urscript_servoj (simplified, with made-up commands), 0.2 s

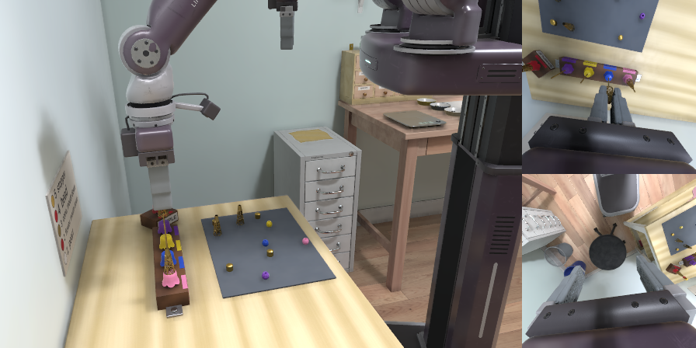R joints -11 7 5 134 0 34 11, 321 -138 331, 0 0 -100, 0 100 0, 94. L joints 24 42 48 46 0 45 -4, 498 385 145, -1 0 -100, -33 94 0, 12. Torso joints 832. Base. Camera 285 980 431, 9 -92 -37, -100 -9 -2
right: servoj([-0.1912, 0.1172, 0.0945, 2.3435, -0.0002, 0.5860, 0.1914])
right: rq_move(0)
left: servoj([0.4191, 0.7368, 0.8292, 0.7993, -0.0022, 0.7821, -0.0762])
left: rq_move(222)
set_torso([0.832])
set_base([0.000, 0.000, 0.0000])

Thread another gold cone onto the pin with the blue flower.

left: servoj([0.4205, 0.7317, 0.8344, 0.8026, 0.0031, 0.7726, -0.0813])
left: rq_move(229)
